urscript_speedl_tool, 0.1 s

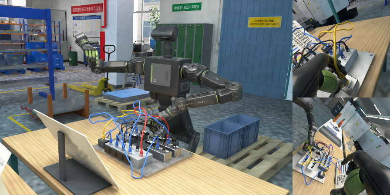R -318 180 1647, 15 94 -32, 58 -34 -74, 48, tips 14 3 124, 15 90 125, 6 43 75, -10 40 66, -21 39 59. L 63 529 1469, -18 96 24, 98 15 14, 6, tips 17 -37 124, 24 -56 125, 6 -58 125, -10 -43 56, -22 -42 51. Base. Camera 612, 1 23 97, 100 -3 0

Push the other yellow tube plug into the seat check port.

speedl(in_tool([-0.003, 0.000, 0.001, 0.00, 0.00, 0.00]), a=5) # right
rq_move(127) # right
set_thumb([0.000, 0.000, 0.000]) # right
set_index([0.000, 0.000, 0.000]) # right
set_middle([0.000, 0.000, 0.000]) # right
set_ring([0.000, 0.000, 0.000]) # right
set_little([0.000, 0.000, 0.000]) # right
speedl(in_tool([-0.007, 0.003, 0.016, 0.00, 0.00, 0.00]), a=5) # left
rq_move(255) # left
set_thumb([0.000, 0.000, 0.000]) # left
set_index([0.000, 0.000, 0.000]) # left
set_middle([0.000, 0.000, 0.000]) # left
set_ring([0.000, 0.000, 0.000]) # left
set_little([0.000, 0.000, 0.000]) # left
set_base([0.000, 0.000, 0.00])
